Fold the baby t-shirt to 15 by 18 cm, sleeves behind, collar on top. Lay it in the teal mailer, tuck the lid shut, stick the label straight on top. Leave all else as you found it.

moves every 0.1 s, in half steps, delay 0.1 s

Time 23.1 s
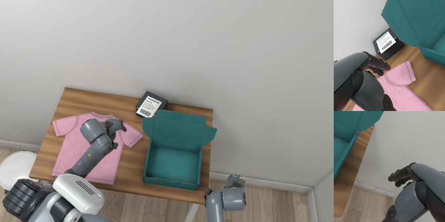C555 R581812374500600500544500590096t517487622i529606624m506607625r482607621e562801270 L468804427500600501455500411096t517513622i529394623m506393625r482393621e413827374

hold
R500496500 L500496500
R500484500e500484500 L500484500e500484500
R500466500e500466500 L500468500e498466498
R500454500e500456500 L498454500e500456500
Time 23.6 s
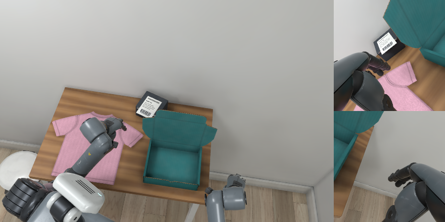C555 R581810374500600500544500590096t517487622i529606624m506607625r482607621e562800270 L468801428500600501455500411096t517513622i529394623m506393625r482393621e413825375

R498448500e503454503 L498446500e507454508
R500452500e502458502 L500452500e505456505
R500458500e500460500 L502458500e500458500
R500460500e500458500 L500460500e498458500
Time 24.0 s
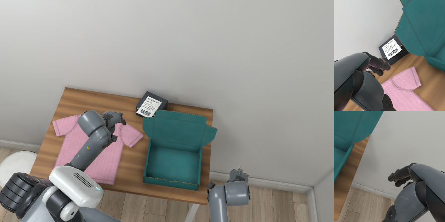C555 R581799374500600500544500590096t517487622i529606624m506607625r482607621e562790271 L468790427500600501455500411096t517513622i529394623m506393625r482393621e414815375

R500458500e500458500 L498458500e500458500
R500458500e500458500 L498458500e500460500
R500464500e498460498 L500464500e498462498
R500474500e495464495 L500474500e492466490
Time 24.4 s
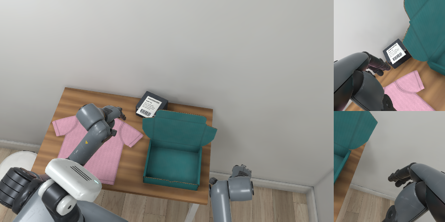C555 R581789374500600500544500590096t517487622i529606624m506607625r482607621e562779271 L468780427500600501455500411096t517513622i529394623m506393625r482393621e413804375

hold
L500498500
R500500500
hold
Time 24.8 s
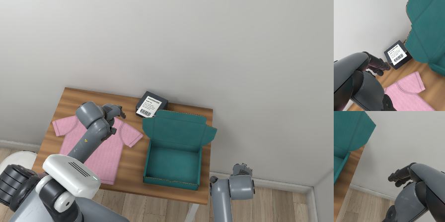C555 R581787374500600500544500590096t517487622i529606623m506607625r482607621e562776270 L468779428500600501455500411096t517513622i529394623m506393625r482393621e413802374

hold
B500500501
B500500511
B500500528
R497500503 B500500547
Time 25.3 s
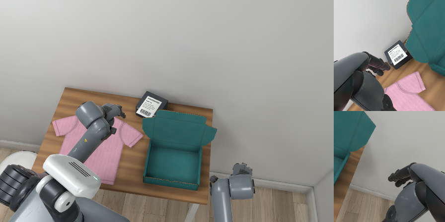C555 R580787376499600500542500591096t517487622i529606623m506607625r482607621e563776274 L465779428500600501457501410096t517513622i529394623m506393625r482393621e410802373

L496500501 B500500556
B500500555
L498500500 B500500544
B500500527
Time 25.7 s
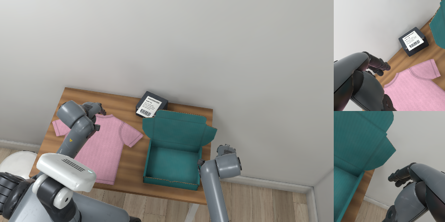C555 R566787397500600500527500596096t517487622i529606623m506607625r482607621e566776293 L444779429500600500472500404096t517513622i529394623m506393625r482393621e399802366

hold
R505500497 L504498499
hold
hold
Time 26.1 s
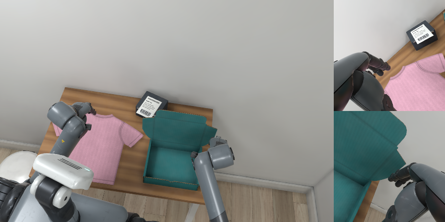C555 R563787401500600500524500597096t517487622i529606623m506607625r482607621e566776295 L441779429500600501475500403096t517513622i529394623m506393625r482393621e398802365

hold
hold
R484500499500494500500t500501501i500499501m500498500r500498500 L493502505500506500500t500499500i500501500m500502500r500502500e487498501
R468500497500488500500t500507502i499493501m500493500r501493500 L487504512500512500500t500493502i499507501m500507500r501507500e475498503
